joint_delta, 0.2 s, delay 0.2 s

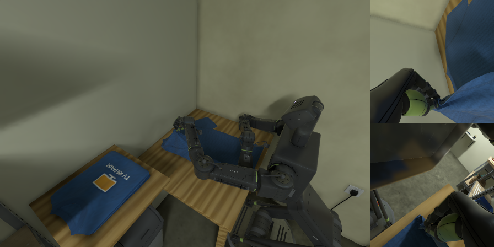R joints 70 15 -76 132 80 -71 1, 195 75 876, 0 1 -100, -37 93 1, 0, tips 13 39 125, 22 46 124, 2 49 126, -13 47 122, -28 49 109. L joints 91 21 -80 68 75 -49 -33, 692 48 977, 57 16 -81, -32 95 -4, 0, tips 13 -42 125, 22 -52 126, 2 -50 126, -13 -48 122, -28 -49 110. Torso joints 323. Base. Camera 106 793 1745, 46 -65 -60, -83 -56 -2

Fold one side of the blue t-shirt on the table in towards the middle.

R485544497525498506481501t506533485i496485493m503490495r500500500l500501500 L479439459475447555553501t506468485i497518492m503510494r500500500l500500500 T497
